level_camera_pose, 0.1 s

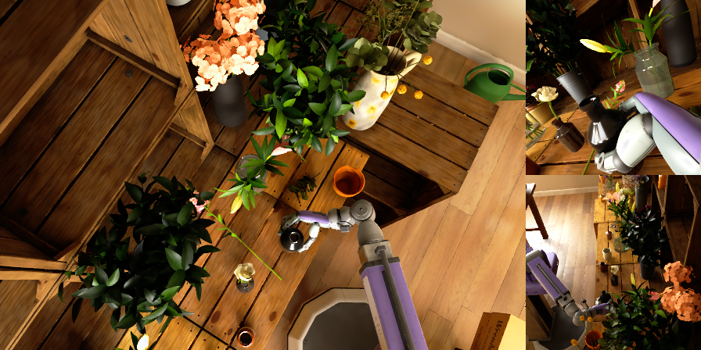R 94 1253 134, -59 42 -69, -76 -1 65, 64, tips 14 7 123, 20 86 123, 3 86 123, -13 85 120, -28 81 107. Camera 1344, 1 97 26, 100 -1 0
R524813283441542431424499565064t500500500i500500500m500500500r500500500l500500500

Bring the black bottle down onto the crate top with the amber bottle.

R524816284441543432424500565049t505546485i500471497m501485498r500494500
